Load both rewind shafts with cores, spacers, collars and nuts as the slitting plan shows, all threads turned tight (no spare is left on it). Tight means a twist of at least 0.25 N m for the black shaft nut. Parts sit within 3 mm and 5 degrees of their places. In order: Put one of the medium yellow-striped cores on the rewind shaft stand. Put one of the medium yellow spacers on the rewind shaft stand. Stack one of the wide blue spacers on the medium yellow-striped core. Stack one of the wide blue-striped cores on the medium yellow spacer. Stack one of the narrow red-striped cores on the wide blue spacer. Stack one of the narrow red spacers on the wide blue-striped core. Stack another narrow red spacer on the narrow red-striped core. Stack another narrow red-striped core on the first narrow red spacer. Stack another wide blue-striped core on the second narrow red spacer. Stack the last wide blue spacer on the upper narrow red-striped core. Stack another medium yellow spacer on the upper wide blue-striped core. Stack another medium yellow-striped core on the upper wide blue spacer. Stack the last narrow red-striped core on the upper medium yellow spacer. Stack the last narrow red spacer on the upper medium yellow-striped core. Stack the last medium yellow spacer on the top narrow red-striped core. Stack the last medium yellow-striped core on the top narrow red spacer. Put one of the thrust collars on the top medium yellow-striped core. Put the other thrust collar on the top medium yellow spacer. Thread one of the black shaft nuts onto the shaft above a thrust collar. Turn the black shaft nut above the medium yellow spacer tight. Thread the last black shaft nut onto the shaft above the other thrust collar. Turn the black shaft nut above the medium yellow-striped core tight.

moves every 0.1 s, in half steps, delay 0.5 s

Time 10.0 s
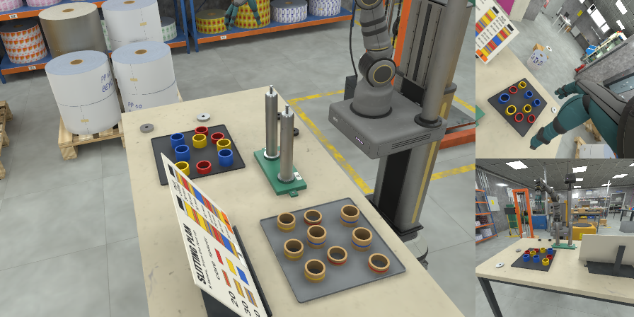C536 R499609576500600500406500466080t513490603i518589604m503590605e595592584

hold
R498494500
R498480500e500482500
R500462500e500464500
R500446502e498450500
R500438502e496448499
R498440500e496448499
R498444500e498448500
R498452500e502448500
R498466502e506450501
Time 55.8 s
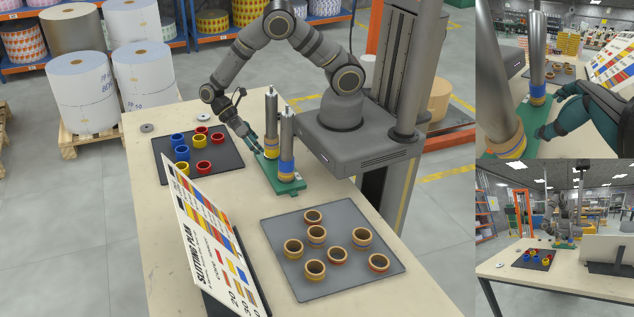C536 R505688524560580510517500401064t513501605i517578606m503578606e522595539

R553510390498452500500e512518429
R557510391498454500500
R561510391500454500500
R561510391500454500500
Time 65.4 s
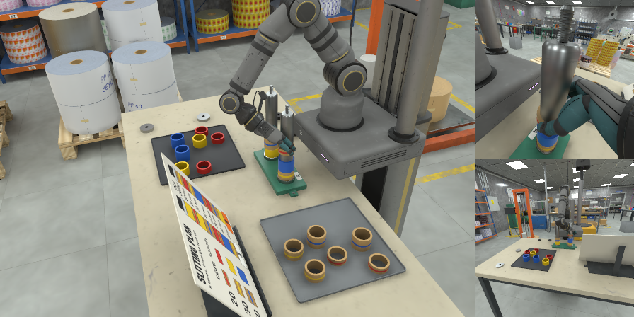C536 R527682509553580528547500412041t514509604i518562605m504564605e534585529

Rt500498500i500502500m500502500
Rt500495500i500507500m500506500
Rt499491500i500514499m500511500
Rt499494500i500512500
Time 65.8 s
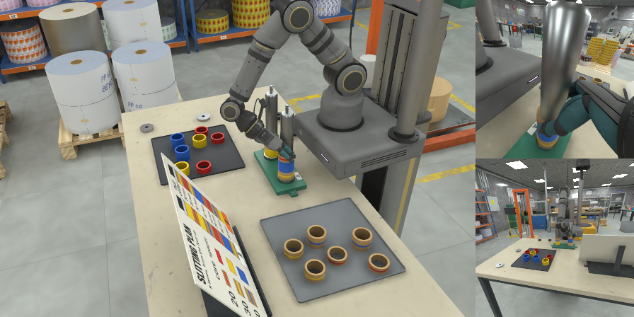C536 R526687509553580528547500412043t514508605i518563606m504565605e531587528

Rt499498500
Ri499502500
hold
R500500500
hold
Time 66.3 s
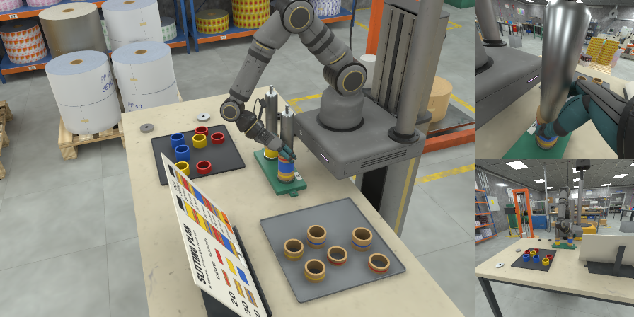C536 R526687509552580528547500412055t514503605i518571606m504571605e531587528

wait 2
R473494490500502500500
R448490485500508500500
R428490496500520498500
R425494516500534498500e476520511
R431498533500544498500
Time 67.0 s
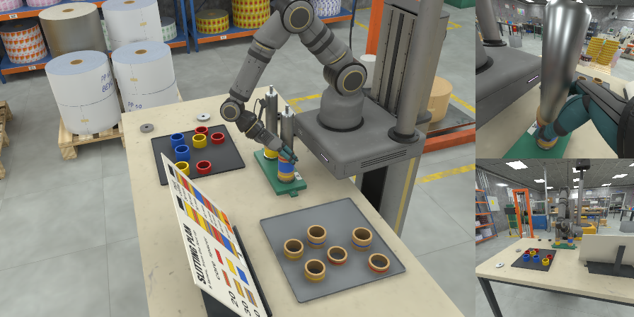C536 R526687509552580528547500412064t513501605i517578605m504577605e531587528

R440502542500546500500
R447506547500548500500
R455506550500548498500
R459506551500548498500
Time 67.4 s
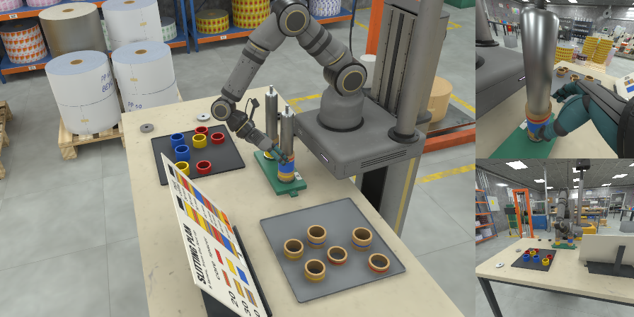C536 R518686507555580524541500409064t513501605i517578605m504577605e529589528

R463506550500546498500
R465506550500546500500
R467506548500548500500
R471506549500548500500
